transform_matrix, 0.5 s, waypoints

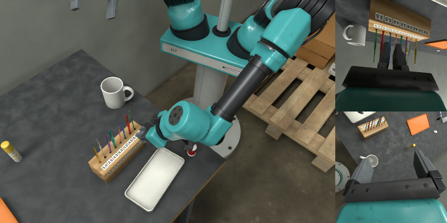R 545 -228 384, 70 26 -66, 68 -51 53, 94. L 706 4 136, 4 -66 -75, 100 4 3, 12. Camera 1057 251 823, -54 -26 -80, -45 89 1
right matrix: 0.194 0.683 0.704 0.545 0.821 -0.506 0.265 -0.228 0.537 0.526 -0.659 0.384; gripper: 0.094
left matrix: -0.010 0.999 0.043 0.706 0.747 0.036 -0.664 0.004 -0.665 0.025 -0.747 0.136; gripper: 0.012

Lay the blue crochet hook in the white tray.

left matrix: -0.051 0.998 0.022 0.710 0.739 0.053 -0.672 -0.055 -0.672 -0.018 -0.740 0.135
